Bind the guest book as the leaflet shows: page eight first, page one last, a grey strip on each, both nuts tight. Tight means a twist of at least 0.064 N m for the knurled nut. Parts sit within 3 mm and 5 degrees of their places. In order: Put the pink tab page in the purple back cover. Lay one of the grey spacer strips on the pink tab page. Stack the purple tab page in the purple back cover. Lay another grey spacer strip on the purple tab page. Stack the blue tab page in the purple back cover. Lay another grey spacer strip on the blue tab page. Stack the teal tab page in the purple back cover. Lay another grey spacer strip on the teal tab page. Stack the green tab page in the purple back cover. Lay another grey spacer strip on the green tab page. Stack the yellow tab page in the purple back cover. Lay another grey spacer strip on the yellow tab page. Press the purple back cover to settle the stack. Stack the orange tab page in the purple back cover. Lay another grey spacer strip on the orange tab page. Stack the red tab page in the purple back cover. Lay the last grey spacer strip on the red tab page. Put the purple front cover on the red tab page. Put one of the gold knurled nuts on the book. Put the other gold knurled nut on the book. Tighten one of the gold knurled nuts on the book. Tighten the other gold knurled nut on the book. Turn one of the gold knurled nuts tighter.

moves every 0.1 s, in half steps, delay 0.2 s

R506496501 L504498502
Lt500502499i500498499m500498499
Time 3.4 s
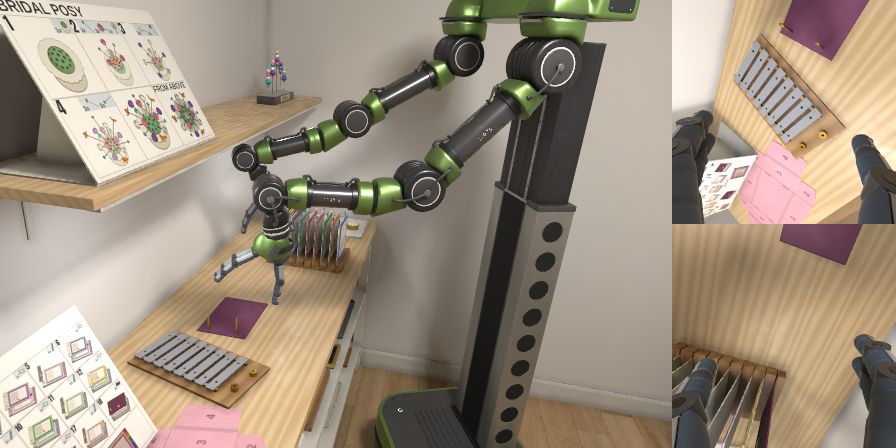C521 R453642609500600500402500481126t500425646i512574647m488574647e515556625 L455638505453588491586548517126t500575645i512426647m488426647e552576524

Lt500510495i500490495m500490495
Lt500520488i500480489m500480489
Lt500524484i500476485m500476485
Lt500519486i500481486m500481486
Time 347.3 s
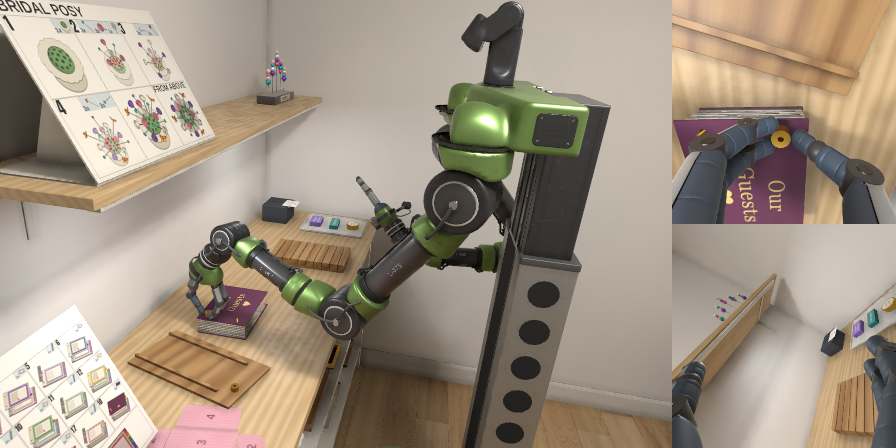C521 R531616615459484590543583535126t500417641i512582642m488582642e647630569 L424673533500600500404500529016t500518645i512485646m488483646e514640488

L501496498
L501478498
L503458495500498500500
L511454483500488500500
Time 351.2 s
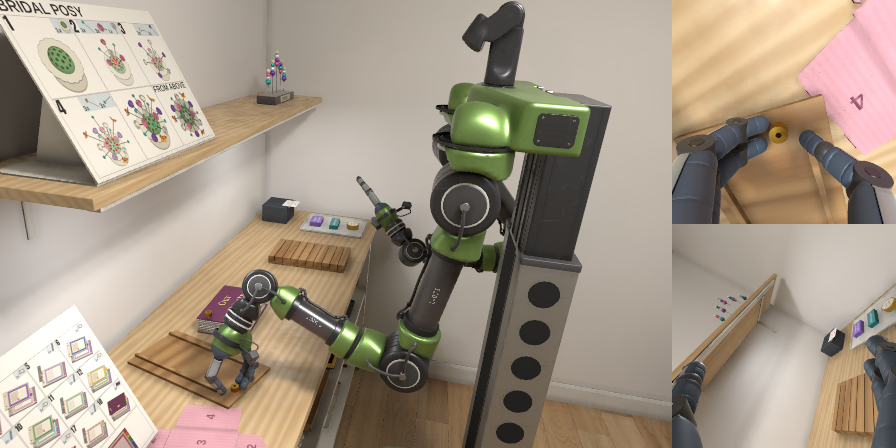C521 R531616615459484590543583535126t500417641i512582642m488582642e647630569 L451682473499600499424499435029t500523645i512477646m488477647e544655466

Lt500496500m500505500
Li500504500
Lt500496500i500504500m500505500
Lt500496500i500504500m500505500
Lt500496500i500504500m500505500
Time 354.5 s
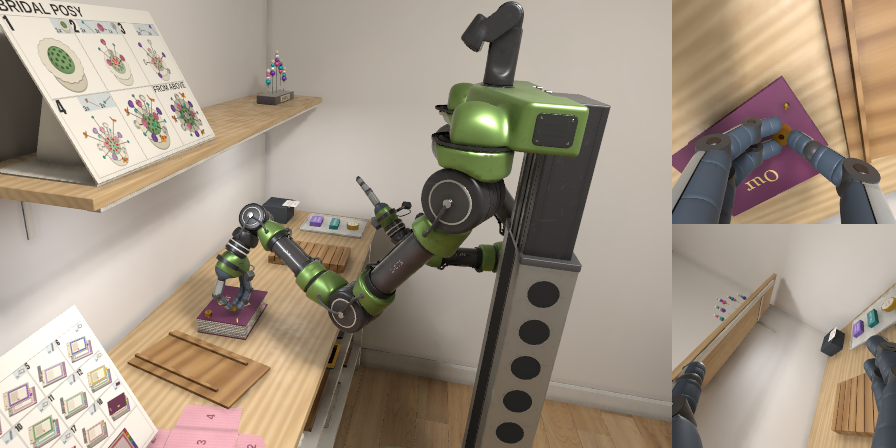C521 R531616615459484590543583535126t500417641i512582642m488582642e647630569 L441667533500600500423500436004t500512643i512489646m488492646e518640494

hold
hold
L502498496
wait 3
L510502485
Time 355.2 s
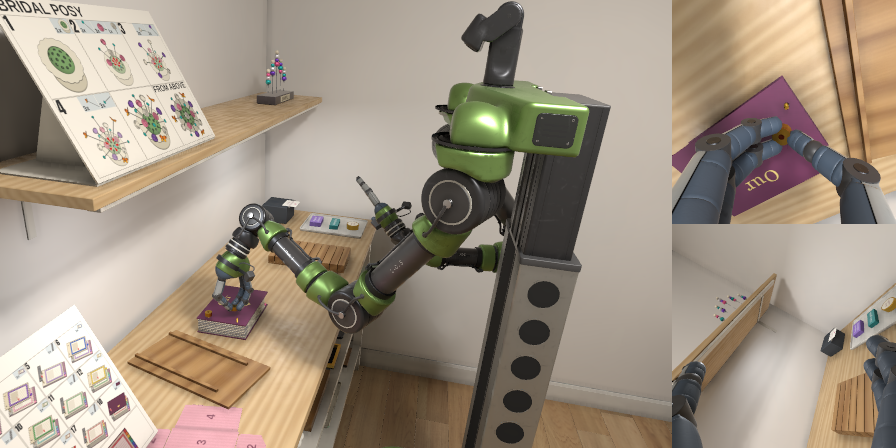C521 R531616615459484590543583535126t500417641i512582642m488582642e647630569 L441667533500600500423500436004t500512643i512489646m488492646e518641494

L515508474
L520512470
L515514474
L510510485
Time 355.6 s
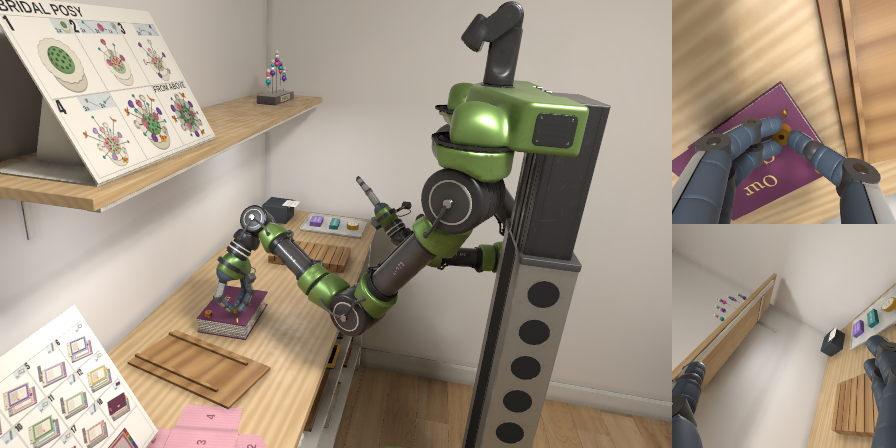C521 R531616615459484590543583535126t500417641i512582642m488582642e647630569 L442668531500600500423500436004t500512643i512489646m488492646e519642493

hold
hold
hold
L502500501
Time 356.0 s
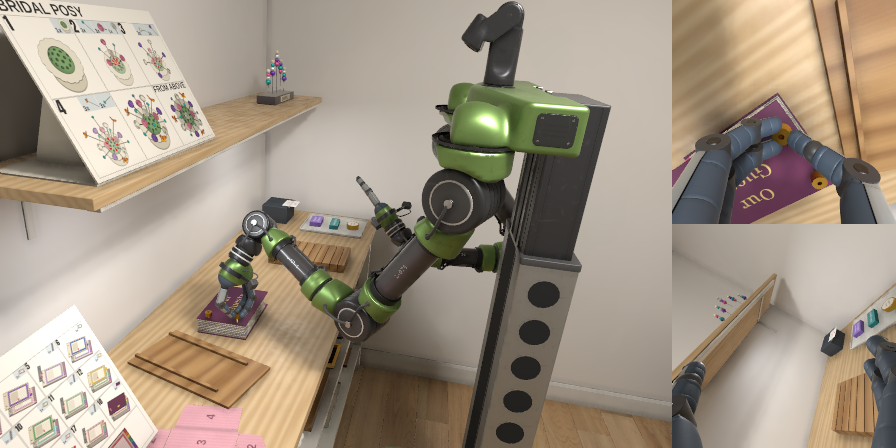C521 R531616615459484590543583535126t500417641i512582642m488582642e647630569 L443670528500600500423500436004t500512643i512489646m488492646e522644491

hold
L502502501t500481491i500521489m500520489
hold
L503502499
hold
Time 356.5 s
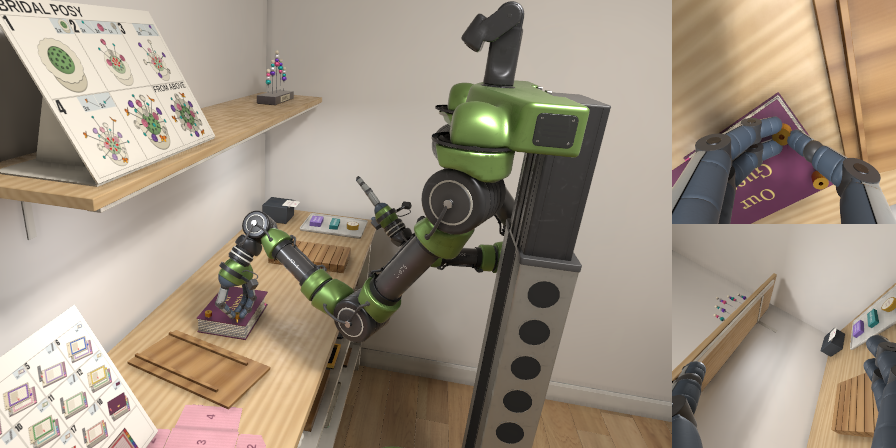C521 R531616615459484590543583535126t500417641i512582642m488582642e647630569 L443670529500600500423500436004t500512644i512490646m488492646e522644491

L503502499
L501502498
hold
hold
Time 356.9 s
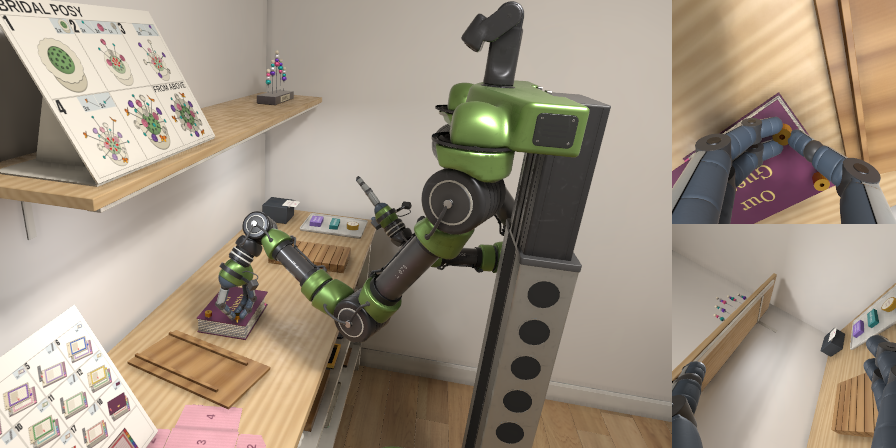C521 R531616615459484590543583535126t500417641i512582642m488582642e647630569 L444671529500600500423500436004t500512644i512490646m488492645e522644491

L501502498
L502502496
L502504496
Lt500480491m500518491
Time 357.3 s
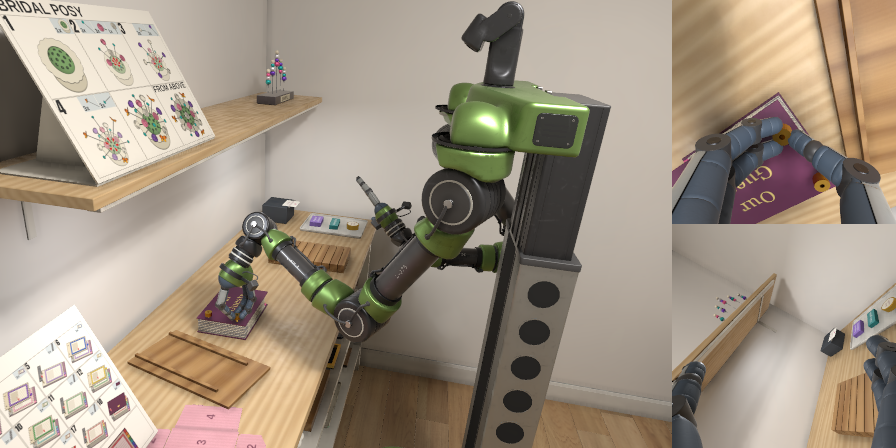C521 R531616615459484590543583535126t500417641i512582642m488582642e647630569 L443671529500600500423500436004t500512644i512490646m488492645e522644491

L501504498
L501506498
hold
hold
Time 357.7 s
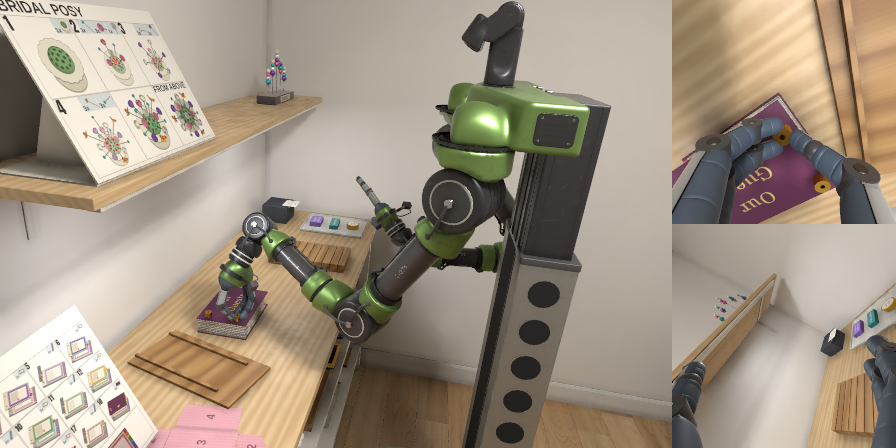C521 R531616615459484590543583535126t500417641i512582642m488582642e647630569 L443672529500600500423500436004t500513644i512490646m488493645e522644491

hold
hold
L501496498499516502500
L501496498499532502500
L501498498500544500500t500478489
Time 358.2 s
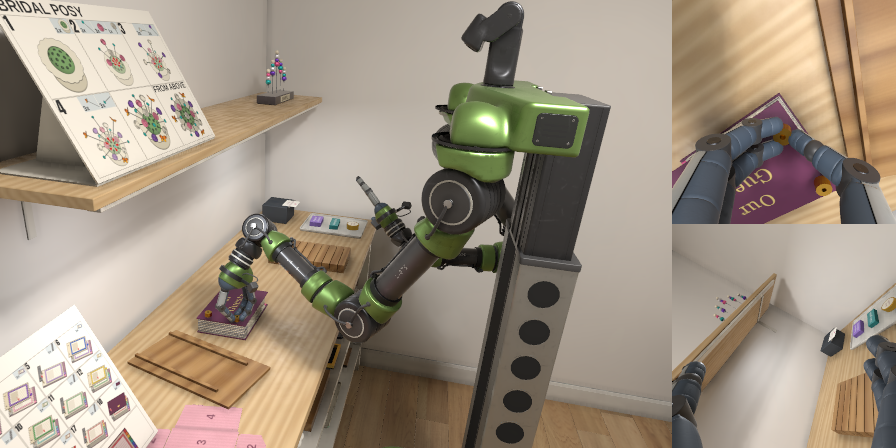C521 R531616615459484590543583535126t500417641i512582642m488582642e647630569 L443673529500600500423500436004t500513644i512490645m488493645e522644490

L503498499500548500500
L503498499500548500500
L503498499500548500500
L503498499500548500500
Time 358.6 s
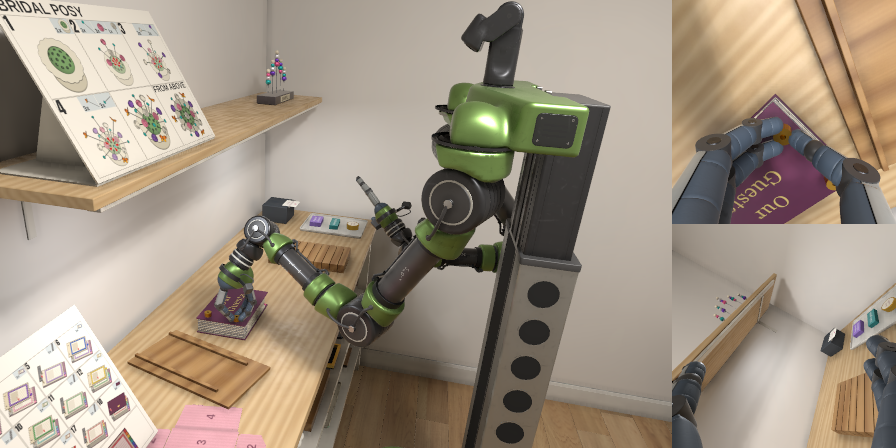C521 R531616615459484590543583535126t500417641i512582642m488582642e647630569 L443673529500600500411500454004t500513644i512490645m488493645e524645489

L501498498502546501500
L501498498502546501500
L501498498502544501500
L501498498500532500500
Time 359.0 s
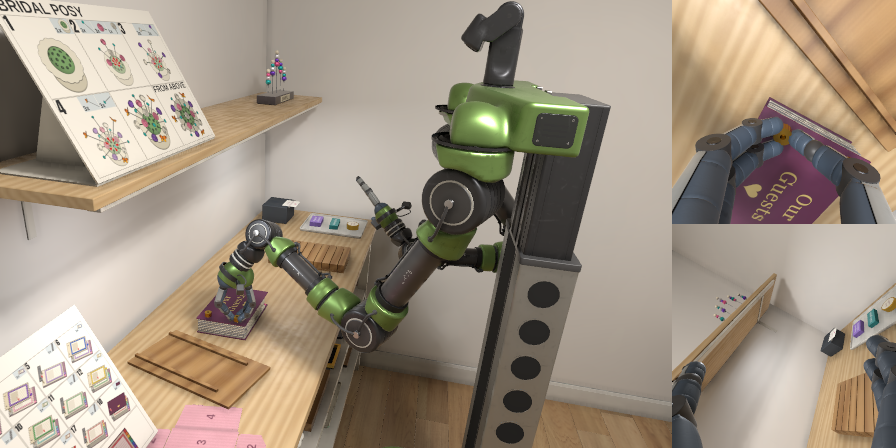C521 R531616615459484590543583535126t500417641i512582642m488582642e647630569 L443673529500600499402500480004t500513644i512490645m488493645e526647486

hold
hold
hold
hold
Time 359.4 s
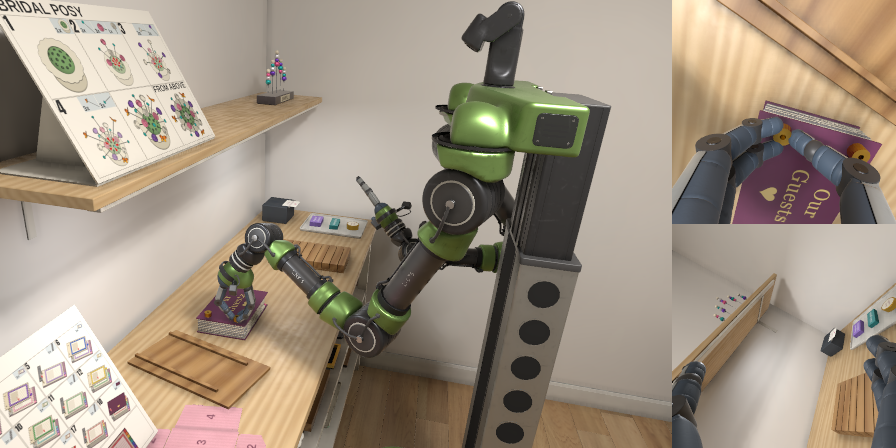C521 R531616615459484590543583535126t500417641i512582642m488582642e647630569 L443673529500600500400500501004t500513644i512490645m488493645e527648484

R484510492492496498500t500508505i500492505m500491505 Lt500489495i500510495m500509496
R465522485481492493500t500512505i500488505m500487505 Lt500499500i500501500m500501500
R444534474470490489500t500512504i500488504m500488504 L503496499t500501500i500499500m500499500
R432542466465488485500t500511501i500489501m500490501 Lt500502500i500497500m500498500
R426546461461486483500t500512500i500487500m500487500 L503488499t500503499i500497499m500497499
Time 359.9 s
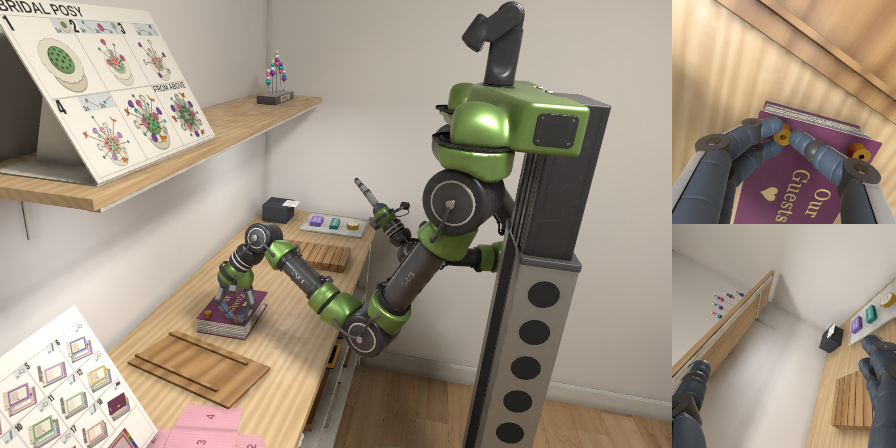C521 R528617614457488589543584532126t500423644i512576645m488576645e646632572 L443672529500600500400500501006t500514645i512490646m488492646e527648484

R424546455460486482500t500512500i500488500m500488500 L501480498t500508500i500491500m500489500
R426544452458486481500t500507500i500497500m500497500 L501468498t500518500i500481500m500479500
R427542450458488481500t500508501i500494501m500494501 L501468498t500523501i500476501m500474501
R427542448458488481500t500503500i500496500m500497500 L497474501t500526501i500473501m500472501
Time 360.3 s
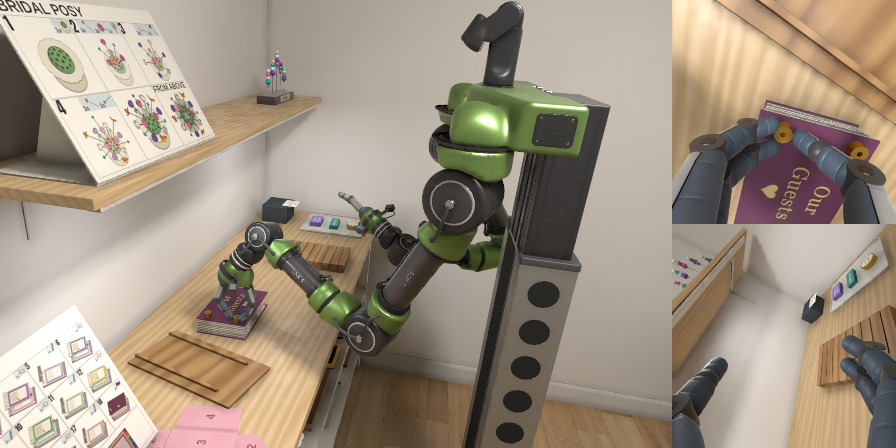C521 R516626608451511586549585517105t500438646i512560647m488560647e636638583 L443671529500600500400500501015t500518645i512485645m488487646e527648484

R427542448458488481500t500507501i500494501m500494501 L496486503500498500500t500527500i500472500m500472500
R427542448456488480500t500518500i500487501m500487501 L494494504500496500500t500527500i500472500m500472500
R427542448457488479500t500502500i500498500m500498500 L493500505500494500500t500517499
R429540449459488480500t500495499i500502499m500502499 L491500504500494500500
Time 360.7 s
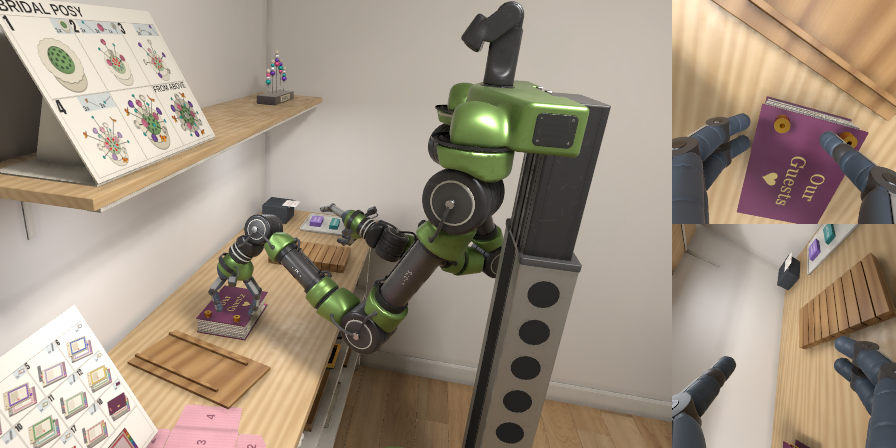C521 R503634600448536577558582500093t500445646i512555647m488556647e622646584 L443667529500600500400500501075t500548646i512456647m488456647e526647485

R429540449459488480500 L491500504500494500500
R429538449458486481500 L491498504500494500500t500501500
R429538449459486480500 L493498505502494501500
R428538451459486480500 L493498505500494500500
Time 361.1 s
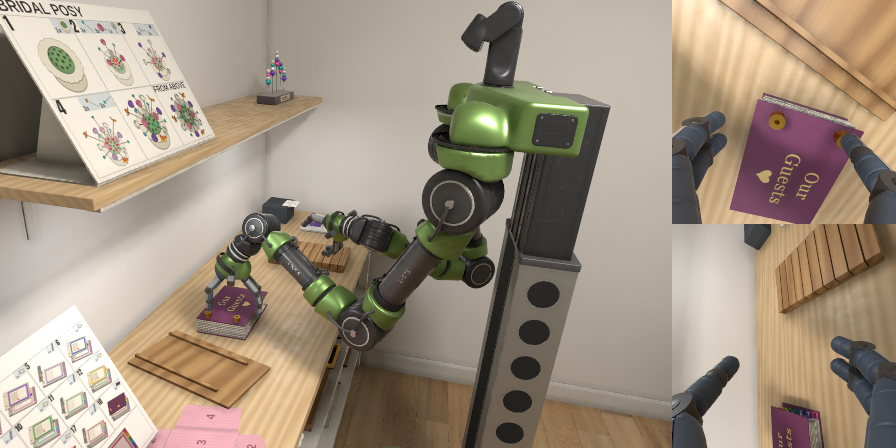C521 R491641591449560562568572486089t500446646i512553647m488553647e607653578 L441667530500600500400500497110t500564645i512437647m488437647e524646486

R428536451459488480500 L493498505
R429536454459488480500 L491498504500494500500
R431534455459488480500 L491498504
R431534455459486480500 L491498504500494500500
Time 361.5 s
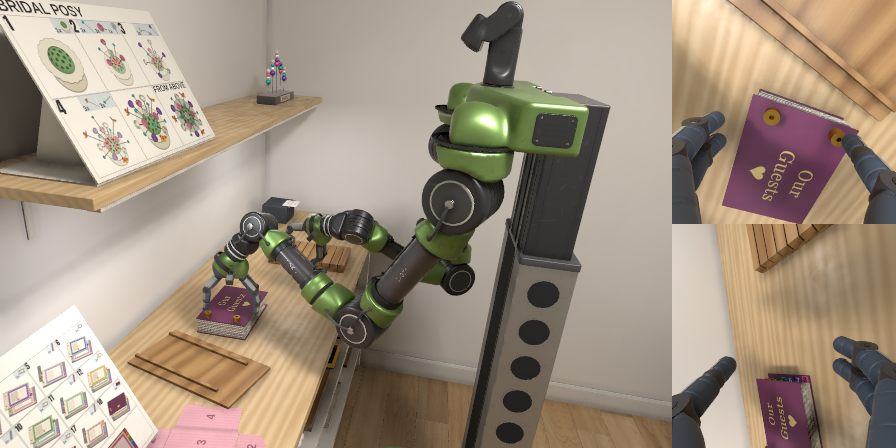C521 R478649582454578542577559475092t500445646i512554647m488554647e592656573 L440667531500600500400500494111t500565645i512437647m488437647e523645488

R431532455461486479500 L494498504
R432530457461486479500 L494498504499496502500
R432530457461486479500 L496500504499496502500
R434530458459486480500 L494498504502496501500
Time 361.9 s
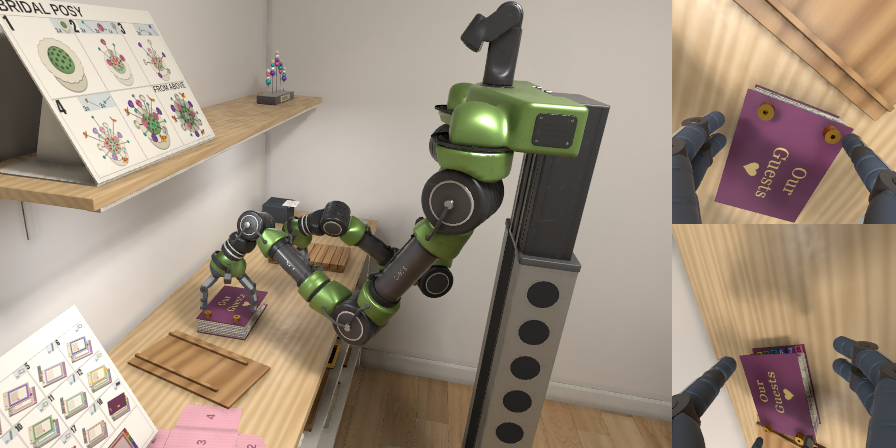C521 R466655574462591519585542469092t500445646i512554647m488555647e576656569 L438667532501600500400501491111t500565645i512437647m488437647e521644489

R433530460459486480500 L496498504502496501500
R433528460459486480500 L494498504500496500500
R433528460461486479500 L494498504500494500500
R435526461461486479500 L494498504
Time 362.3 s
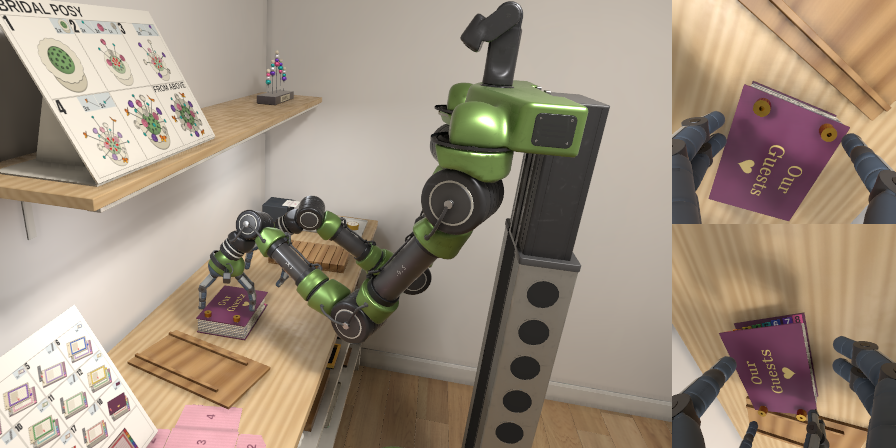C521 R455661567474596494592523469092t500445646i512554647m488555647e561654569 L437667533500600500401500489111t500565645i512437647m488437647e520643489

R438526463463488480500 L494498504500496500500
R449520468469490482500 L494498504500496500500
R461518474475492488500 L496498504500496500500
R477520484484494492500
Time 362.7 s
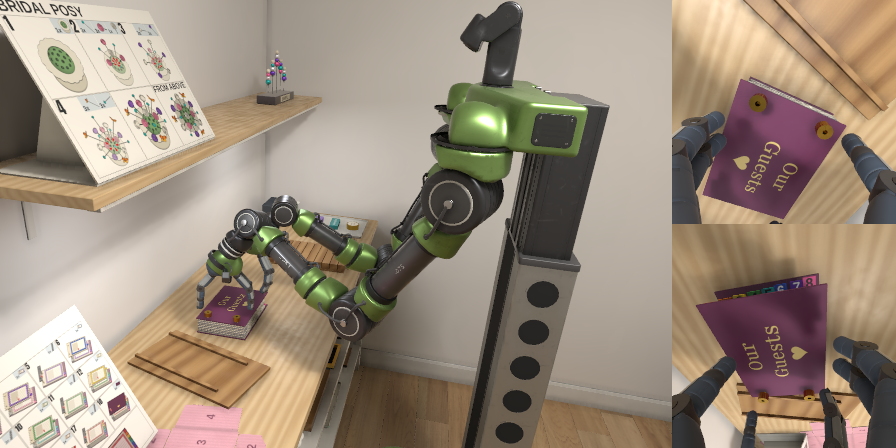C521 R443666559488595471596504474092t500445646i512554647m488555647e546649570 L435667534500600500401500486111t500565645i512437647m488437647e519642490

R490526493
R499526497
R503522499
R503518499
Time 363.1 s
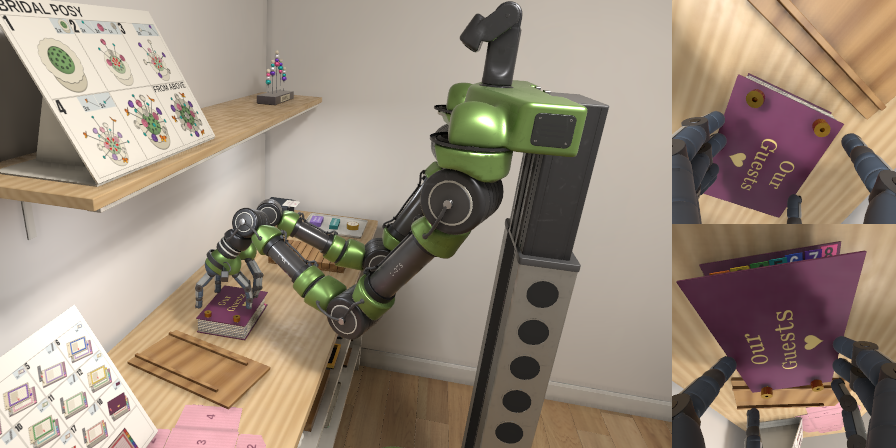C521 R438670556496591459597495478092t500445646i512554647m488555647e540646572 L434667534500600500401500484111t500565645i512437647m488437647e518642491

R500514500
R500512500
Rt500499500
R503510499
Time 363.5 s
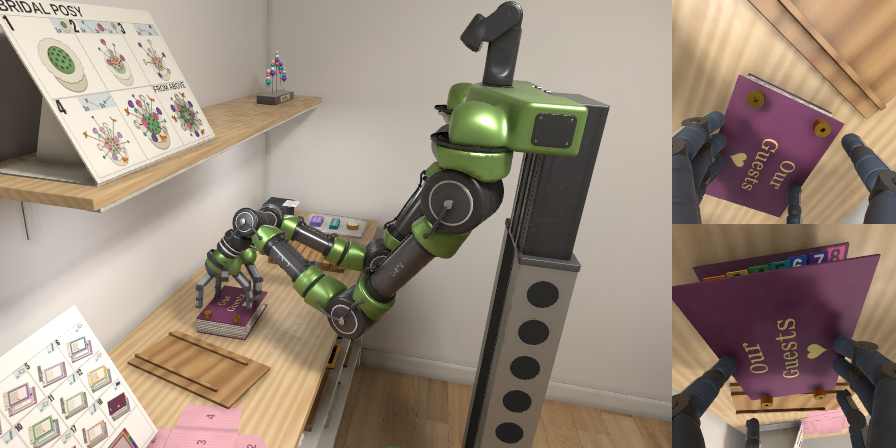C521 R438673556495591459597495478092t500445645i512554647m488555647e541647572 L435667534500600500401500484111t500565645i512437647m488437647e518642491

Rt500498500 L498500499
hold
hold
Rt500497500
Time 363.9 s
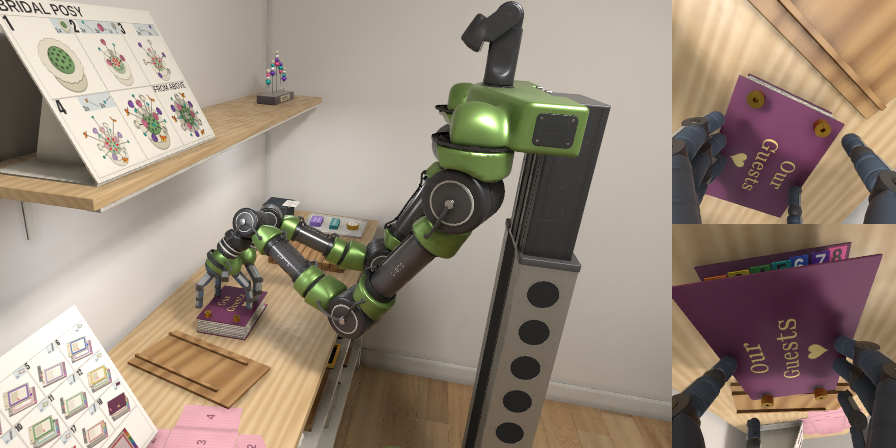C521 R438673556495591459597496478092t500446645i512555646m488555647e541647572 L435667534500600500401500484111t500565645i512437647m488437647e518642491

Ri500499501 L502506501
L502520501
Rt500497500 L502532501500498500500
Rt500497500 L500534500
L504528500
Rt500497500 L511516501
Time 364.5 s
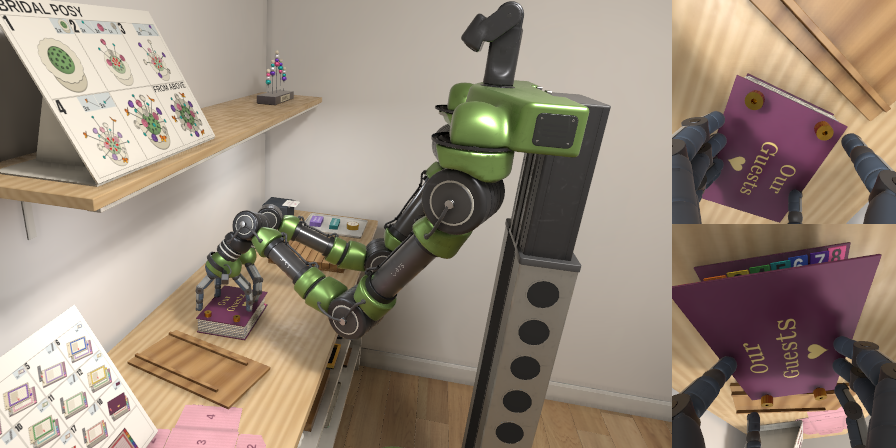C521 R438673556495591459597496478092t500445646i512555647m488555647e541647572 L435669534500600500401500484111t500565645i512437647m488437647e519642491

L517506506
Rt500496500 L516500517
L518500522
L520500523
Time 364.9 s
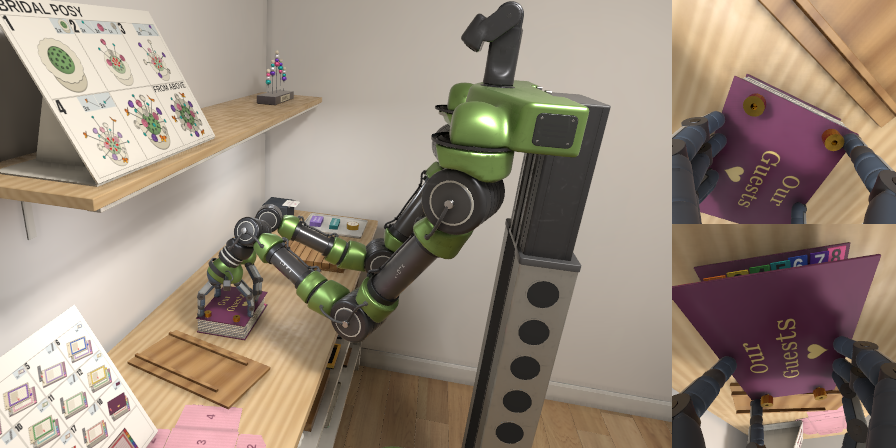C521 R438673556495591459597496478092t500445646i512554647m488555647e541647572 L436673535500600500401500483112t500565645i512437647m488437647e520643490

L527500518t500496501
L533498510
L536498500500500500500t500494502
L536500486t500494502
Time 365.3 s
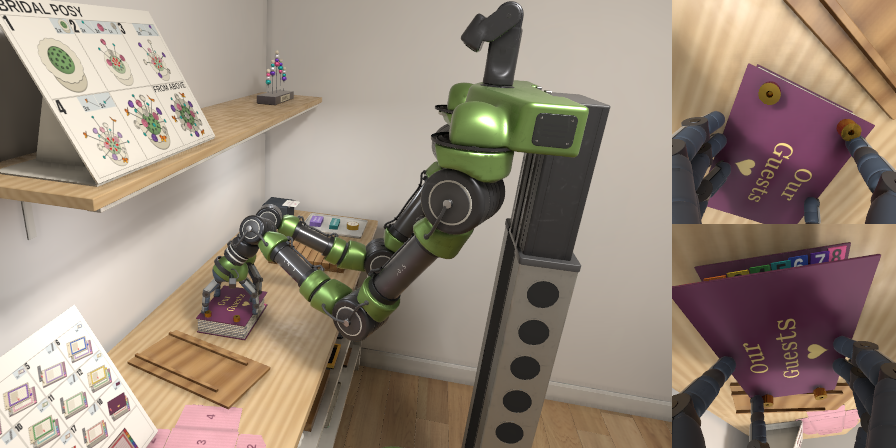C521 R438673556495591459597496478093t500444646i512555647m488555647e541647572 L439673538500600500401500483115t500569644i512437647m488437647e522643491

Rt500497499 L528500471t500496501
L514500458t500500499
Rt500498499 L496500458t500502499
L480500468
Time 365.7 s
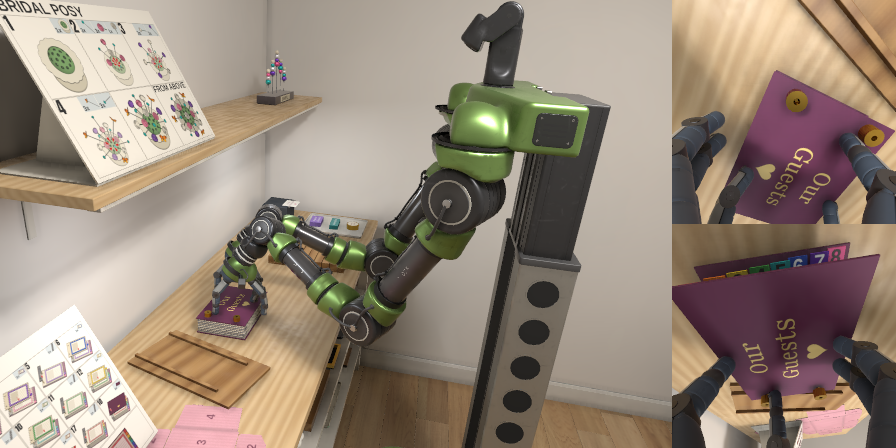C521 R438673556495591459597496478093t500444646i512554647m488555647e540647572 L444673537500600500401500484109t500562646i512436647m488437647e526646489

L471498481t500502500
Rt500499500 L469498496
L471498504
L476498513
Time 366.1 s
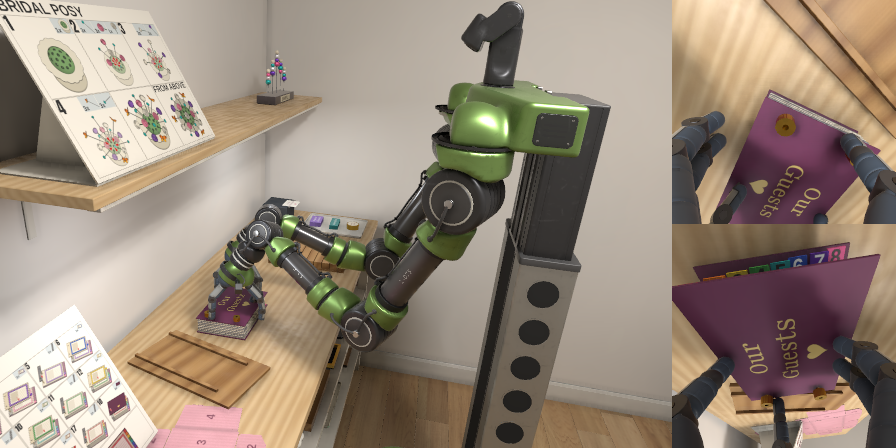C521 R438673556495591459597495478094t500443645i512554647m488555647e540646572 L442673531500600500401500483110t500564645i512437647m488437647e526647487

Rt500499501 L480500517
L487500522
Rt500500501 L493498528
L501498530
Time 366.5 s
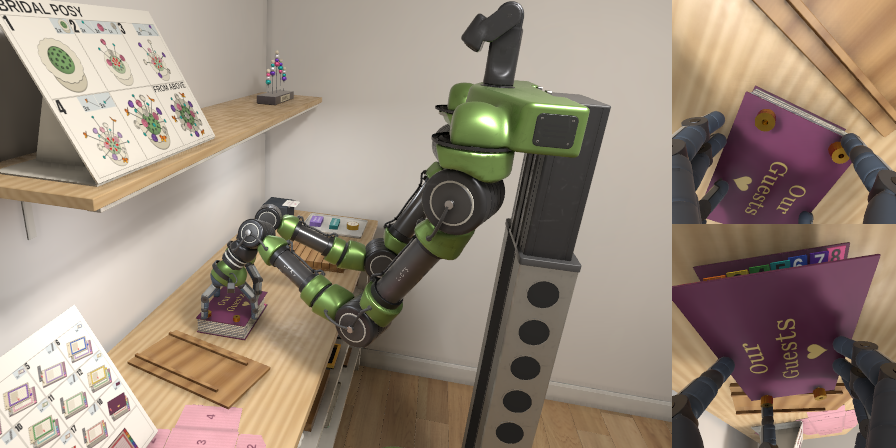C521 R438673556495591459597495478094t500443645i512554647m488554647e540646572 L438673532500600500402500482111t500565646i512437647m488437647e522645488

L508498529
Ri500500499 L518500522t500496501
L527500518
L535500511t500495501
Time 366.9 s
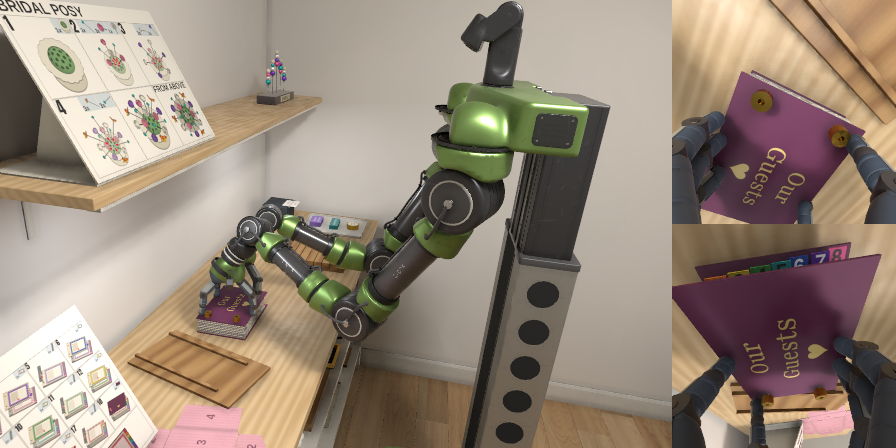C521 R438673556495591459597496478093t500444646i512555647m488554647e540647572 L437673536500600500401500483114t500568645i512437647m488437647e521643491

Ri500500501 L538500501t500494501
Ri500499501 L538500487
L529502472
L514500458t500500501
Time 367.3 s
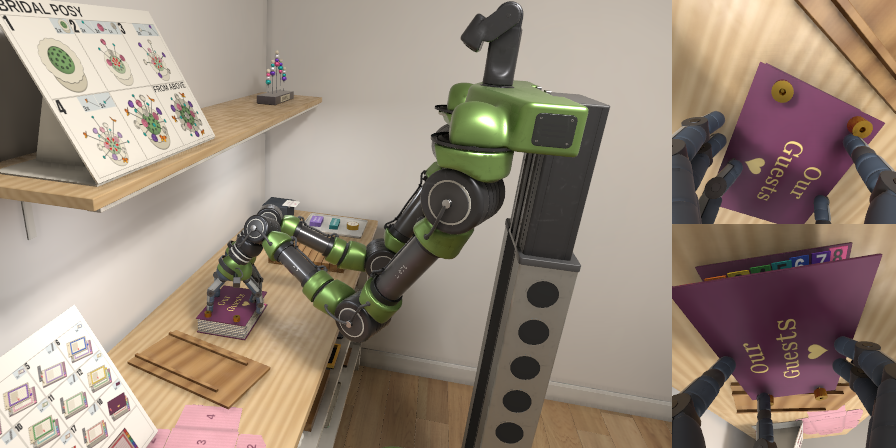C521 R438673556494591459597496478093t500444646i512555646m488555647e541647572 L441673539500600500401500484111t500565645i512436647m488437647e523644491

Rt500500499 L497500456t500502500
Ri500500501 L481500466
L473500482
Rt500501500 L470500496
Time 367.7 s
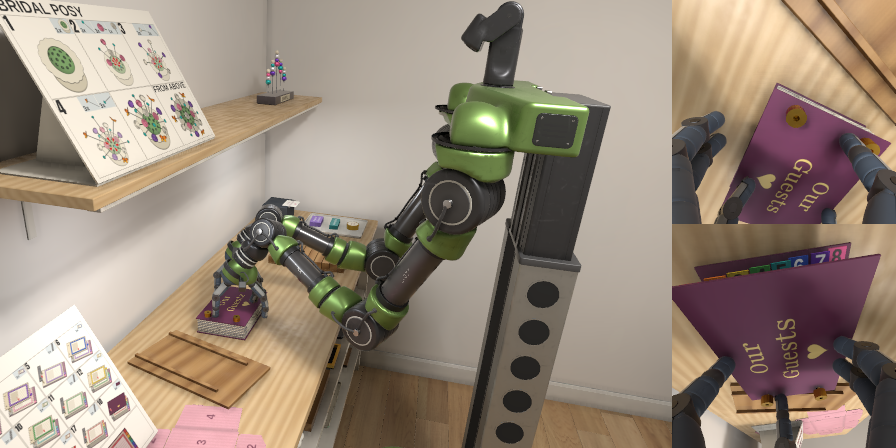C521 R438673556494591459597496478094t500444646i512554646m488555647e541647572 L445673533500600500401500484110t500563646i512436647m488437647e527647487

L472498506
L476498513
L480498517t500501500
Rt500501501i500499501 L485498522
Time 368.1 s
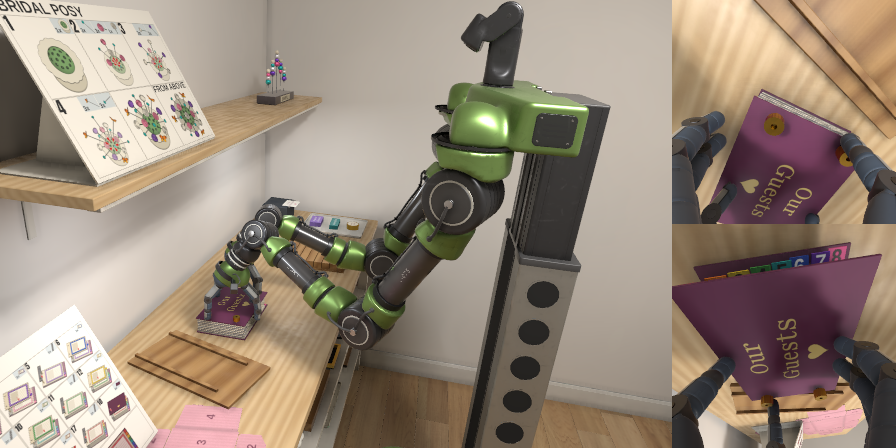C521 R438673556495591459597495478093t500444645i512555647m488555647e540647572 L440673531500600500401500483110t500564646i512436647m488437647e524646487

R503510499500500500500 L493498528t500501500
L501500530t500499500
L510498529
L520500523t500496501
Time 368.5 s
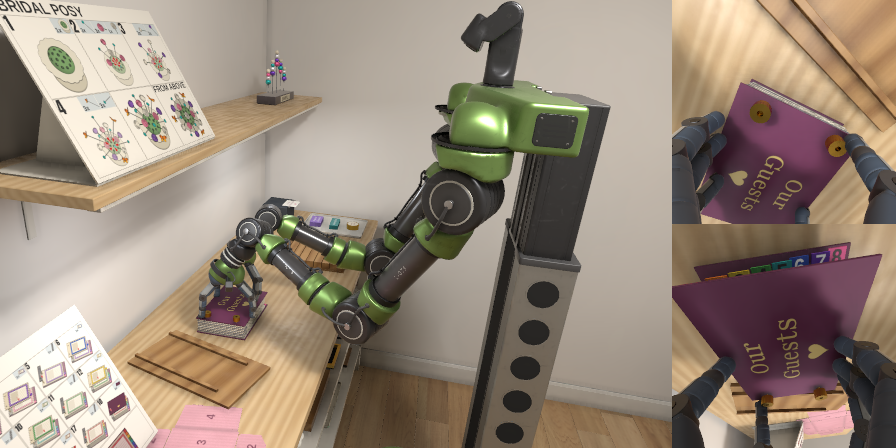C521 R438673556495591459597495477093t500445645i512555647m488555647e540647572 L437673534500600500402500483114t500567645i512436647m488437647e521644490

Ri500498500 L527500518t500495501
Ri500497500 L535500511t500494501
Rt500499500 L538500501
L538500486t500494502
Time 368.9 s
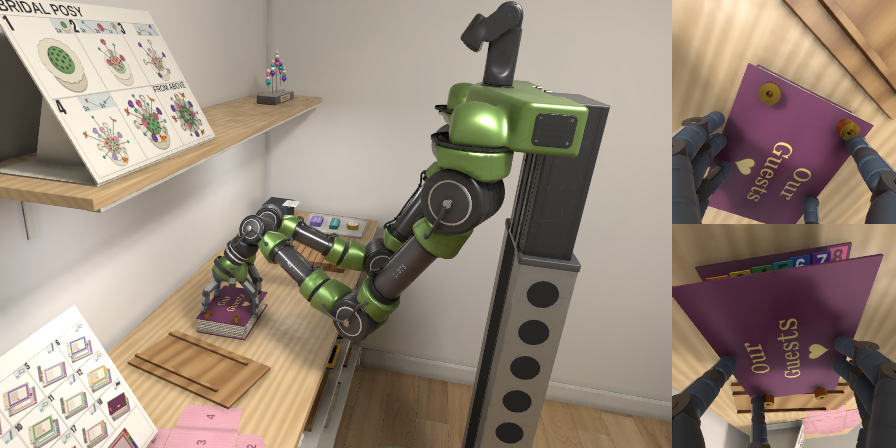C521 R438673556495591459597496477093t500445646i512556647m488554647e540647572 L439673538500600500401500483115t500569644i512436647m488437647e522643491

L529500472t500497501
L513500460t500501500
Ri500497501 L496500458
L480500468
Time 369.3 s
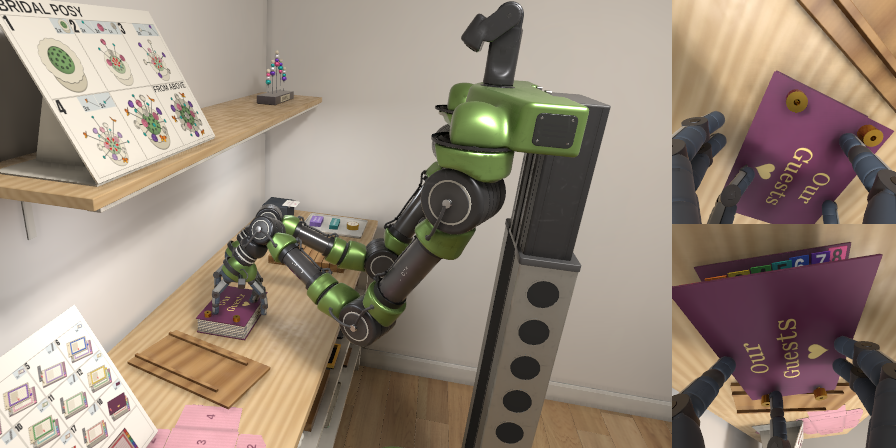C521 R438673556495591459597496477093t500444645i512555646m488555647e541647572 L444673537500600500401500484109t500562646i512436647m488437647e526646489

L473500482
L470500496t500501500
L473498505
L474498512
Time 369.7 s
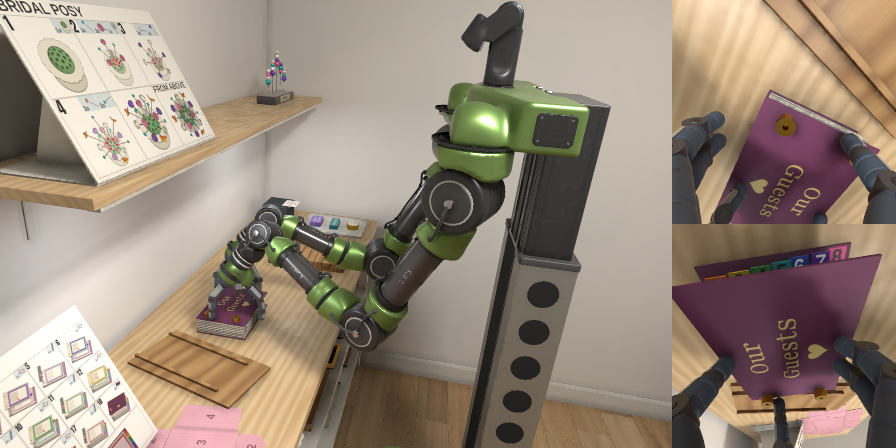C521 R438673556495591459597496477093t500444645i512555646m488555647e540647572 L442673531500600500401500483110t500564646i512436647m488437647e526646487

L479498516t500503499
Rt500501501 L484498523
L491498522t500502499
hold
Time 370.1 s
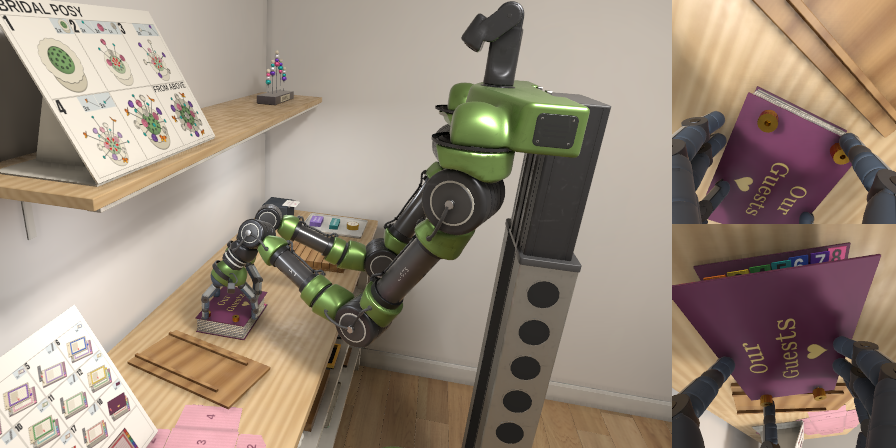C521 R438673556495591459597495477094t500444645i512554647m488555647e540647572 L438673532500600500402500482110t500564646i512436647m488437647e522645488

Rt500501500
Lt500497501
Rt500502500m500498500 Lt500496502
Rt500506500i500494500m500495500 Lt500495502
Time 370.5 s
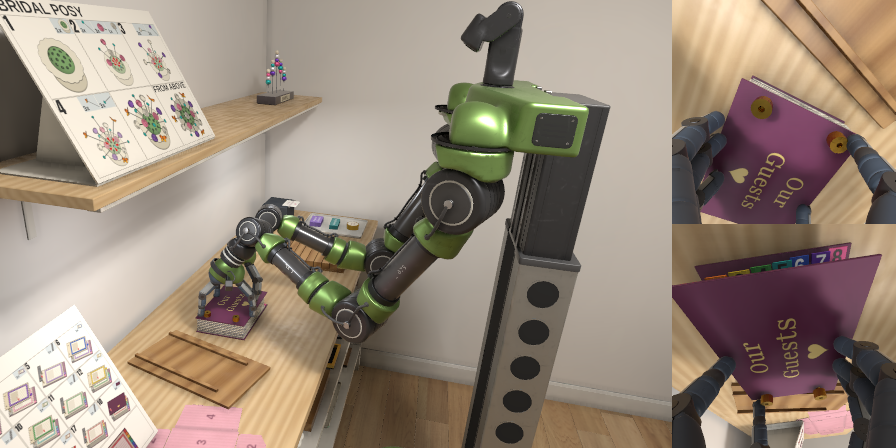C521 R438673556494591459597496477093t500444646i512555647m488555647e541647572 L437673534500600500401500483115t500569644i512436647m488437647e521643490

L503500508
Ri500495500m500497500 L502500519t500494502
Rt500504501i500496501m500500501 L507500526
Rt500502501i500497501m500502500 L516500526t500493502
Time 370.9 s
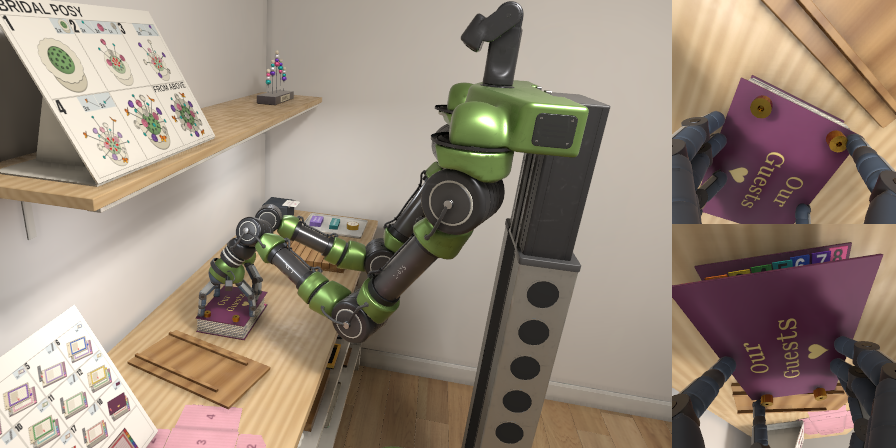C521 R438673556494591459597496477091t500445645i512555646m488551647e540647572 L436673535500600500401500483114t500568645i512436647m488437647e521643490

L529500519
Rm500502500 L535500511t500493501
Rt500501500i500498501 L538500499
L538500487
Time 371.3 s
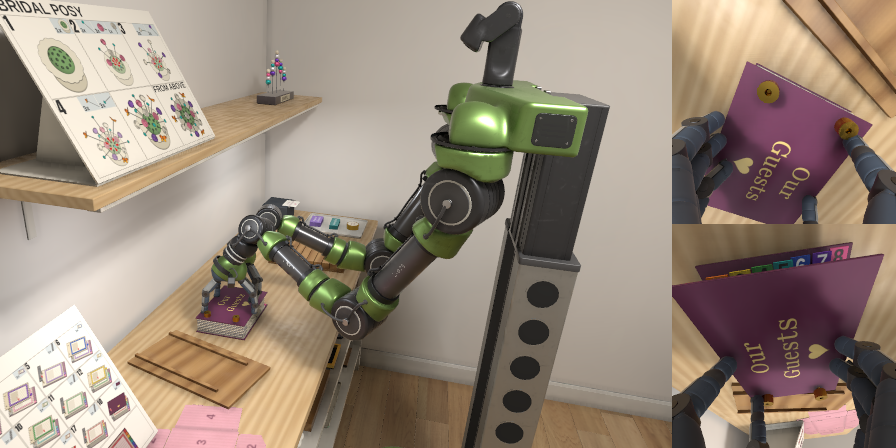C521 R438673556494591459597496477091t500446646i512556646m488552647e541647572 L438673539500600500401500483112t500566646i512436647m488437647e521643492

Rt500501500 L529500474t500501500
L515500461t500504499
L496500458
Rm500501500 L481500466t500503499
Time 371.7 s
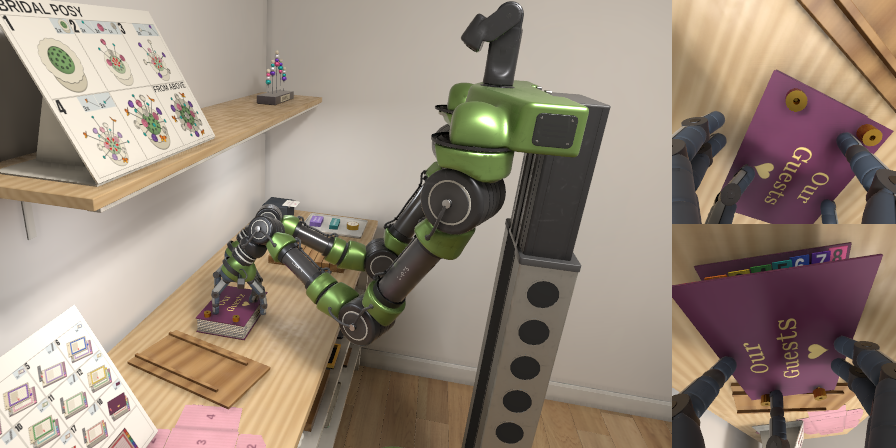C521 R438673556495591459597496477092t500445645i512555646m488553647e540647572 L444673537500600500401500483107t500561646i512436647m488437647e525646490

L471498481
L469498496
Rt500500501 L472498506
L476500513
